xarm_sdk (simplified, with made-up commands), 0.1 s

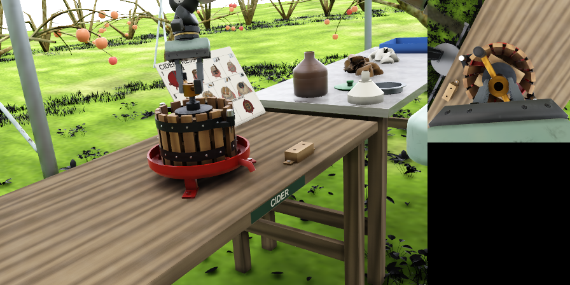R 649 251 239, -14 20 -97, 82 58 0, 39. Base. Camera -138 1055 445, 64 -71 -30, -76 -64 -10
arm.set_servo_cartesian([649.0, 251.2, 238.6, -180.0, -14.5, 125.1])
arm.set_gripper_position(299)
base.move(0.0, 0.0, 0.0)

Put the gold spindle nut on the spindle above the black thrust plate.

arm.set_servo_cartesian([648.6, 251.1, 237.6, -180.0, -14.5, 98.6])
arm.set_gripper_position(223)
